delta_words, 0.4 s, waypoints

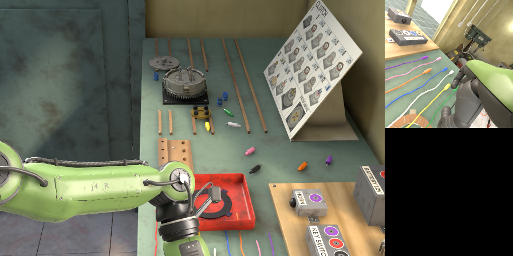R 40 723 588, 4 99 -13, 38 -14 -91, 25, tips 16 19 107, 16 75 108, 6 44 74, -10 40 66. Base. Camera 814, 2 53 85, 100 -3 0

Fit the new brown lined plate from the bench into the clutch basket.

R right 33 down 28 away 19 tipaway 2 ccw 23 tipleft 2 open 1t500500500i500500500m500500499r500501500 B500500500
